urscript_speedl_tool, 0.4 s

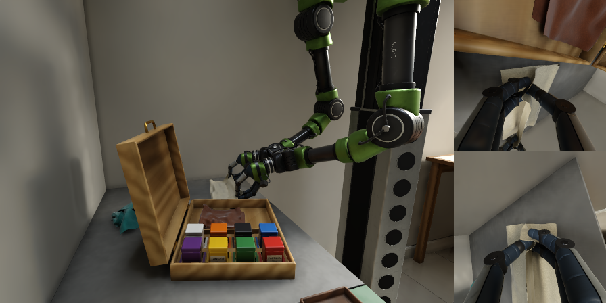R 19 362 1077, -62 73 30, 78 61 12, 0, tips 0 -4 146, 12 4 147, -12 5 147. L 45 361 860, -59 80 11, -80 -56 -21, 0, tips 0 3 146, 12 -8 147, -12 -6 147. Base. Camera 399, 0 22 98, 100 0 0

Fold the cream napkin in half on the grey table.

speedl(in_tool([0.000, 0.006, 0.002, 0.01, 0.01, 0.00]), a=5) # right
rq_move(255) # right
set_thumb([0.000, 0.000, 0.000]) # right
set_index([0.000, 0.000, 0.000]) # right
set_middle([0.000, 0.000, 0.000]) # right
speedl(in_tool([0.001, -0.007, 0.003, -0.01, -0.01, 0.00]), a=5) # left
rq_move(255) # left
set_thumb([0.000, 0.000, 0.000]) # left
set_index([0.000, 0.000, 0.000]) # left
set_middle([0.000, 0.000, 0.000]) # left
set_base([0.000, 0.000, 0.000])
